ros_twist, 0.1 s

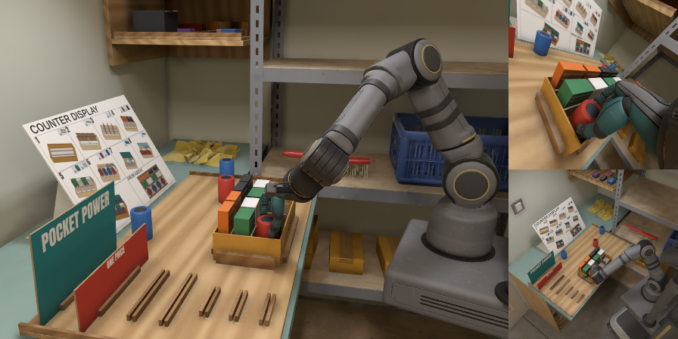R 396 264 85, 24 5 -97, 71 -69 14, 26, tips 12 12 104, 13 65 105, 6 37 53. Base. Camera 48 958 461, 46 -83 -32, -88 -48 1

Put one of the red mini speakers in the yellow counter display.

twist: {linear: {x: 0.000, y: 0.000, z: 0.000}, angular: {x: 0.00, y: 0.00, z: 0.00}}
gripper: {position: 0.012}
thumb: {thumb_x: -0.009, thumb_y: -0.060, thumb_z: 0.009}
index: {index_x: -0.005, index_y: 0.050, index_z: 0.009}
middle: {middle_x: 0.000, middle_y: 0.000, middle_z: 0.000}
cmd_vel: {linear: {x: 0.000, y: 0.000}, angular: {z: 0.00}}
